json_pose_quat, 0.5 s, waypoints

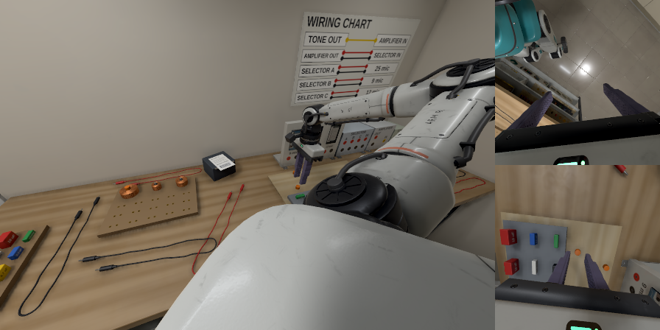R 144 -646 928, 0 0 -100, 65 -76 0, 36. L 270 331 1142, 0 0 -100, 0 100 0, 128. Base. Head -64 35. Camera 108 -79 1357, 36 -74 -57, -90 -44 0
{"right": {"position": [0.144, -0.646, 0.928], "rotation": [0.001, 0.937, 0.349, 0.002], "gripper": 0.036}, "left": {"position": [0.270, 0.331, 1.142], "rotation": [0.000, 0.000, 1.000, 0.000], "gripper": 0.128}, "base": [0.000, 0.000, 0.000], "head": [-1.121, 0.607]}

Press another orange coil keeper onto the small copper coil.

{"right": {"position": [0.138, -0.648, 0.918], "rotation": [0.001, 0.932, 0.363, 0.000]}, "left": {"position": [0.271, 0.331, 1.142]}, "head": [-1.119, 0.607]}
